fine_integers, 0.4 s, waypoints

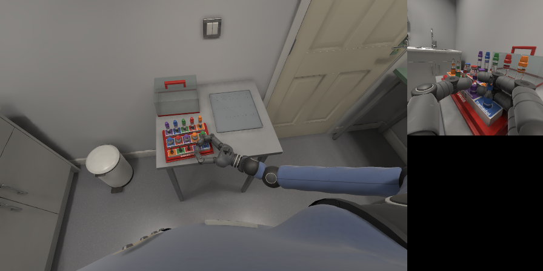R 561 -46 909, 54 84 1, 84 -54 3, 9, tips 0 -18 159, 15 13 160, -15 14 160. Base. Head -8 57. Camera 123 -17 1677, 53 -7 -84, -14 -99 0
56099,-4582,90888,-16059,-9045,-16390,886,0,-1776,15938,1517,1289,15983,-1517,1432,16014,0,0,0,-1416,9999

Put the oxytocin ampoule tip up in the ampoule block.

56210,-4575,93934,-16040,-9345,-16413,2158,0,-2261,15841,1517,1989,15983,-1517,2129,16018,2,2,5,-1416,9970
